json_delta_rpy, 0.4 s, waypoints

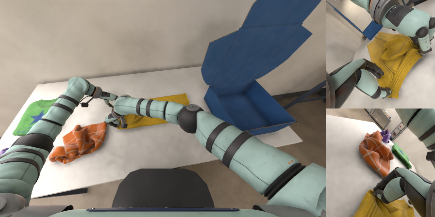R 403 263 13, 0 0 -100, 0 100 0, 0, tips 12 30 103, 17 36 103, 3 38 105. L 529 285 31, 1 -7 -100, -21 98 -7, 36, tips 12 -15 104, 18 -63 105, 3 -63 105. Base. Head 0 48. Camera 132 2 564, 58 0 -82, 0 -100 0

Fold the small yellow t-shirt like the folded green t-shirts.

{"right": {"position": {"x": -0.1, "y": -0.3, "z": -2.7}, "rotation": {"roll": 0.0, "pitch": 0.1, "yaw": 0.0}, "thumb": {"thumb_x": 5.6, "thumb_y": 30.7, "thumb_z": -16.5}, "index": {"index_x": -3.1, "index_y": -20.1, "index_z": -13.0}, "middle": {"middle_x": 2.3, "middle_y": -11.8, "middle_z": -7.7}}, "left": {"position": {"x": -0.1, "y": 0.3, "z": -11.5}, "thumb": {"thumb_x": 0.6, "thumb_y": -0.1, "thumb_z": 0.0}, "index": {"index_x": 0.3, "index_y": -0.3, "index_z": 0.1}, "middle": {"middle_x": 0.5, "middle_y": -0.1, "middle_z": -0.4}}, "base": {"forward": 0.3, "left": 0.1, "turn_left": 0.0}}
